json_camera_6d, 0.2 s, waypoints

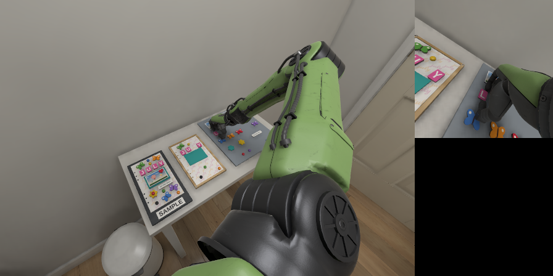R 44 -18 840, -5 69 72, -56 -62 55, 18, tips 16 24 106, 17 70 107, 6 44 74, -10 40 66. Base. Head -51 48. Camera 611, 0 -67 -75
{"arm": {"position": [0.044, -0.018, 0.840], "rotation": [-0.828, 0.375, -0.416, -0.558, -0.617, 0.554], "gripper": 0.018, "thumb": [0.016, 0.024, 0.106], "index": [0.017, 0.070, 0.107], "middle": [0.006, 0.044, 0.074], "ring": [-0.010, 0.040, 0.066]}, "base": [0.000, 0.000, 0.000], "head": [-0.893, 0.841]}

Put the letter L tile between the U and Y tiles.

{"arm": {"position": [0.045, -0.018, 0.841], "rotation": [-0.827, 0.375, -0.418, -0.560, -0.618, 0.552], "gripper": 0.011, "thumb": [0.017, 0.029, 0.106], "index": [0.017, 0.065, 0.107], "middle": [0.006, 0.044, 0.074], "ring": [-0.010, 0.040, 0.065]}, "base": [0.000, 0.000, 0.000], "head": [-0.891, 0.841]}
